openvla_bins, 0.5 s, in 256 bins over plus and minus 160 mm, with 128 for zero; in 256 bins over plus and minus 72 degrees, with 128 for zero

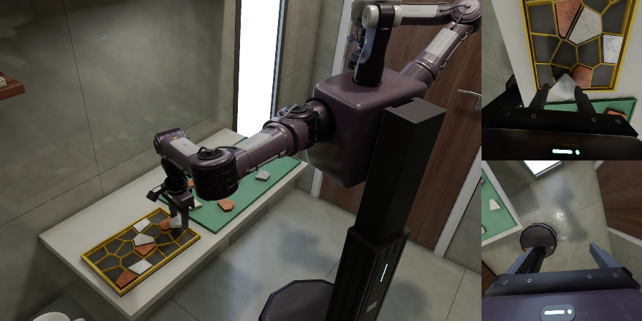R 468 -315 1549, -4 83 56, 82 -29 48, 110. L -193 185 1228, -3 83 56, -68 -43 60, 51. Base. Camera 908, 3 -83 -56

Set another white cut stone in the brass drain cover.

128 128 128 128 128 128 255 99 149 109 129 109 116 95 128 128 128
